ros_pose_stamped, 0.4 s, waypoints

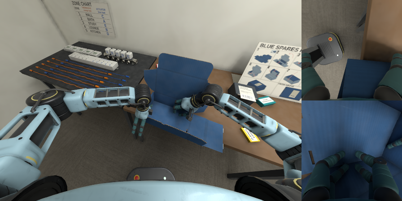R 443 -159 852, 25 36 -90, 25 87 42, 22, tips 18 -23 133, 19 15 131, -19 15 132, -19 -15 131. L 400 44 823, 3 5 -100, 95 -32 1, 112, tips 19 92 115, 19 -93 114, -19 -93 114, -19 97 110. Base. Head 0 52. Camera 124 -2 1346, 62 0 -78, 0 -100 0
right_pose: {position: {x: 0.4433, y: -0.1587, z: 0.8521}, orientation: {x: 0.153, y: 0.962, z: 0.204, w: 0.098}}
right_gripper: {position: 0.0217}
right_thumb: {thumb_x: 0.0183, thumb_y: -0.0226, thumb_z: 0.1329}
right_index: {index_x: 0.0186, index_y: 0.0153, index_z: 0.1313}
right_middle: {middle_x: -0.0186, middle_y: 0.0153, middle_z: 0.1316}
right_ring: {ring_x: -0.0186, ring_y: -0.0153, ring_z: 0.1310}
left_pose: {position: {x: 0.3998, y: 0.0437, z: 0.8234}, orientation: {x: -0.811, y: -0.585, z: -0.029, w: 0.012}}
left_gripper: {position: 0.1117}
left_thumb: {thumb_x: 0.0189, thumb_y: 0.0923, thumb_z: 0.1147}
left_index: {index_x: 0.0186, index_y: -0.0926, index_z: 0.1143}
left_middle: {middle_x: -0.0186, middle_y: -0.0928, middle_z: 0.1144}
left_ring: {ring_x: -0.0186, ring_y: 0.0972, ring_z: 0.1100}
base: {forward: 0.0000, left: 0.0000, turn_left: 0.000}
head: {pan: 0.002, tilt: 0.902}

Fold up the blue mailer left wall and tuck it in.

right_pose: {position: {x: 0.4431, y: -0.1590, z: 0.8552}, orientation: {x: 0.152, y: 0.964, z: 0.196, w: 0.098}}
right_gripper: {position: 0.0965}
right_thumb: {thumb_x: 0.0183, thumb_y: -0.0639, thumb_z: 0.1269}
right_index: {index_x: 0.0186, index_y: 0.0496, index_z: 0.1306}
right_middle: {middle_x: -0.0186, middle_y: 0.0497, middle_z: 0.1309}
right_ring: {ring_x: -0.0186, ring_y: -0.0573, ring_z: 0.1293}
left_pose: {position: {x: 0.4024, y: 0.0452, z: 0.8889}, orientation: {x: -0.840, y: -0.542, z: 0.006, w: 0.005}}
left_thumb: {thumb_x: 0.0189, thumb_y: 0.0728, thumb_z: 0.1271}
left_index: {index_x: 0.0186, index_y: -0.0735, index_z: 0.1266}
left_middle: {middle_x: -0.0186, middle_y: -0.0722, middle_z: 0.1276}
left_ring: {ring_x: -0.0186, ring_y: 0.0716, ring_z: 0.1281}
base: {forward: 0.0001, left: 0.0001, turn_left: 0.001}
